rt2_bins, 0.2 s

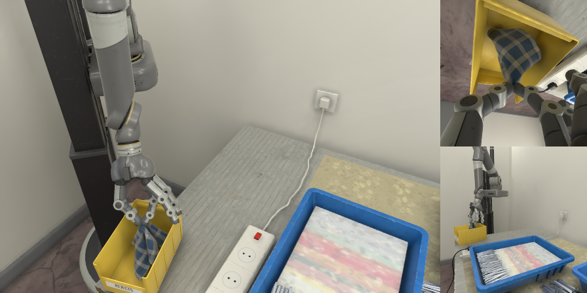R 51 -440 170, 0 -47 -88, 97 -20 11, 0, tips 0 -12 176, 30 95 176, 0 8 179, -30 95 176. Camera 104 -1078 861, 20 77 -60, 97 -26 0

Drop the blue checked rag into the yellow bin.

0 128 128 128 128 128 128 238 128 91 139 128 140 121 128 176 149 128 140 121
